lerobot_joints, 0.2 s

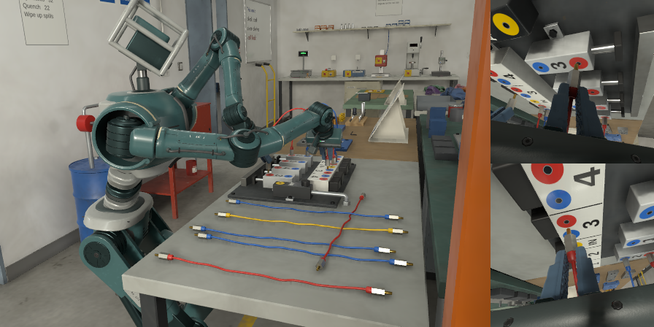R joints 80 -7 -61 45 -101 70 150, 601 154 115, 16 60 -79, -97 26 -1, 11. L joints 142 3 -133 124 -81 67 -35, 394 122 113, 43 42 -80, -70 71 0, 10. Torso joints 338. Base. Camera 480 -1260 469, -11 96 -26, 99 11 -3
{"right_j1.pos": 79.7, "right_j2.pos": -7.5, "right_j3.pos": -60.8, "right_j4.pos": 45.3, "right_j5.pos": -101.3, "right_j6.pos": 69.6, "right_j7.pos": 150.2, "right_grip.pos": 10, "left_j1.pos": 142.1, "left_j2.pos": 3.1, "left_j3.pos": -133.1, "left_j4.pos": 124.3, "left_j5.pos": -81.2, "left_j6.pos": 66.8, "left_j7.pos": -35.3, "left_grip.pos": 10, "t1.pos": 338.1, "forward.pos": 0.0, "left.pos": 0.0, "turn_left.pos": 0.0}

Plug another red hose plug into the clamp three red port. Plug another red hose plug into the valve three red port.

{"right_j1.pos": 80.1, "right_j2.pos": -8.0, "right_j3.pos": -61.1, "right_j4.pos": 44.4, "right_j5.pos": -101.4, "right_j6.pos": 70.1, "right_j7.pos": 150.4, "right_grip.pos": 0, "left_j1.pos": 142.1, "left_j2.pos": 3.1, "left_j3.pos": -133.1, "left_j4.pos": 124.3, "left_j5.pos": -81.2, "left_j6.pos": 66.9, "left_j7.pos": -35.4, "left_grip.pos": 0, "t1.pos": 338.1, "forward.pos": 0.0, "left.pos": 0.2, "turn_left.pos": 0.0}
